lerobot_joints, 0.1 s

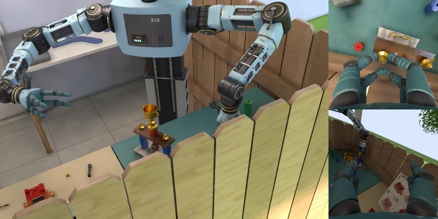R joints 66 65 -74 76 -10 70 153, 541 -226 389, 16 98 -7, 93 -13 35, 112, tips 19 -66 131, 19 66 131, -19 66 131, -19 -66 131. L joints -51 110 27 114 92 -62 -1, 406 353 184, 0 0 -100, -80 60 0, 18, tips 19 16 130, 19 -18 131, -19 -5 127, -19 5 127. Torso joints 791. Base. Camera 1304 374 1035, -75 -22 -62, -22 97 -8
{"right_j1.pos": 66.4, "right_j2.pos": 64.7, "right_j3.pos": -74.0, "right_j4.pos": 76.3, "right_j5.pos": -9.8, "right_j6.pos": 69.7, "right_j7.pos": 152.8, "right_grip.pos": 100, "right_thumb_x.pos": 18.6, "right_thumb_y.pos": -65.8, "right_thumb_z.pos": 131.2, "right_index_x.pos": 18.6, "right_index_y.pos": 65.7, "right_index_z.pos": 131.2, "right_middle_x.pos": -18.6, "right_middle_y.pos": 65.7, "right_middle_z.pos": 131.2, "right_ring_x.pos": -18.6, "right_ring_y.pos": -65.7, "right_ring_z.pos": 131.2, "left_j1.pos": -51.0, "left_j2.pos": 110.3, "left_j3.pos": 27.4, "left_j4.pos": 113.5, "left_j5.pos": 92.0, "left_j6.pos": -61.7, "left_j7.pos": -0.6, "left_grip.pos": 16, "left_thumb_x.pos": 18.7, "left_thumb_y.pos": 15.8, "left_thumb_z.pos": 130.1, "left_index_x.pos": 18.6, "left_index_y.pos": -18.0, "left_index_z.pos": 130.8, "left_middle_x.pos": -18.6, "left_middle_y.pos": -5.2, "left_middle_z.pos": 126.6, "left_ring_x.pos": -18.6, "left_ring_y.pos": 5.1, "left_ring_z.pos": 126.6, "t1.pos": 790.8, "forward.pos": 0.0, "left.pos": 0.0, "turn_left.pos": 0.0}

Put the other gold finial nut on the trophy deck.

{"right_j1.pos": 66.4, "right_j2.pos": 64.7, "right_j3.pos": -74.0, "right_j4.pos": 76.3, "right_j5.pos": -9.8, "right_j6.pos": 69.7, "right_j7.pos": 152.8, "right_grip.pos": 100, "right_thumb_x.pos": 18.6, "right_thumb_y.pos": -65.8, "right_thumb_z.pos": 131.2, "right_index_x.pos": 18.6, "right_index_y.pos": 65.7, "right_index_z.pos": 131.2, "right_middle_x.pos": -18.6, "right_middle_y.pos": 65.7, "right_middle_z.pos": 131.2, "right_ring_x.pos": -18.6, "right_ring_y.pos": -65.7, "right_ring_z.pos": 131.2, "left_j1.pos": -51.8, "left_j2.pos": 110.8, "left_j3.pos": 27.3, "left_j4.pos": 113.4, "left_j5.pos": 91.8, "left_j6.pos": -60.8, "left_j7.pos": -0.2, "left_grip.pos": 2, "left_thumb_x.pos": 18.7, "left_thumb_y.pos": -6.1, "left_thumb_z.pos": 120.0, "left_index_x.pos": 18.6, "left_index_y.pos": 16.9, "left_index_z.pos": 110.9, "left_middle_x.pos": -18.6, "left_middle_y.pos": 14.8, "left_middle_z.pos": 113.9, "left_ring_x.pos": -18.6, "left_ring_y.pos": -14.2, "left_ring_z.pos": 114.5, "t1.pos": 790.8, "forward.pos": -0.1, "left.pos": -0.1, "turn_left.pos": 0.0}
